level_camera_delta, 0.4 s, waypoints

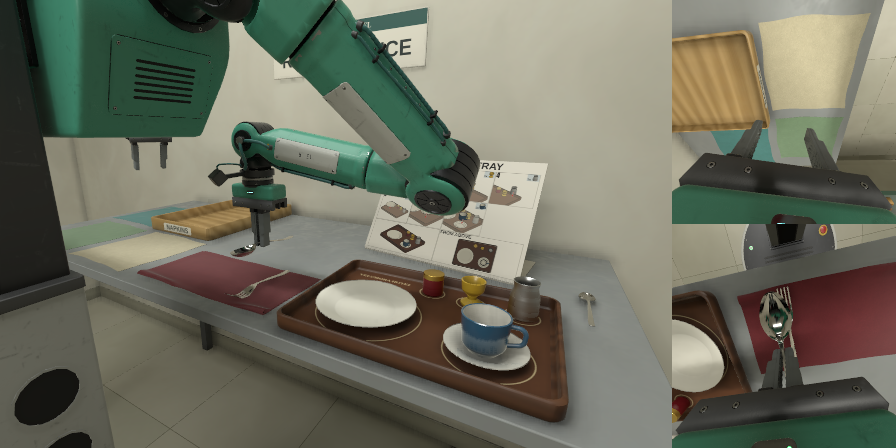R -158 223 717, 1 100 -1, -86 2 52, 6. L -552 93 1050, -18 97 18, -71 0 -70, 62. Base. Camera 335, 0 25 97, 100 0 0

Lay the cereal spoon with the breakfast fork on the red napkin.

R486549505500500501499 L500499499500500500500 B500500500
